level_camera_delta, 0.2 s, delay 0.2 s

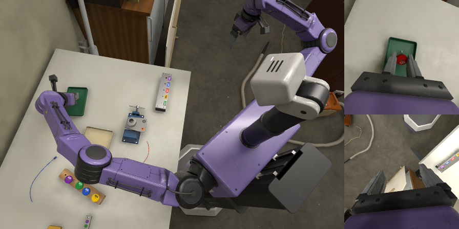R 331 680 637, 0 100 0, -75 0 -66, 94. L -404 893 447, 0 82 57, 100 0 0, 29. Base. Camera 949, 7 92 38, 100 -7 0

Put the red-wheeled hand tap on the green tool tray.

R500500500 L500522486500500500498 B500500500
